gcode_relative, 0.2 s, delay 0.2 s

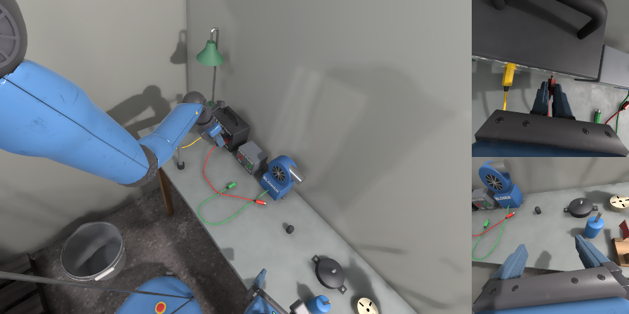R 387 -49 931, 70 33 -63, 38 -92 -6, 94. L 504 487 870, 42 -13 -90, 15 -97 21, 14. Camera 173 -36 1554, 40 49 -77, 86 -49 14

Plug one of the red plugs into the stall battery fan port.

T1 G91 G1 X-0.3 Y0.0 Z0.0
T2 G91 G1 X5.4 Y0.4 Z0.2 A0.0 B0.0 C0.0 S0.4
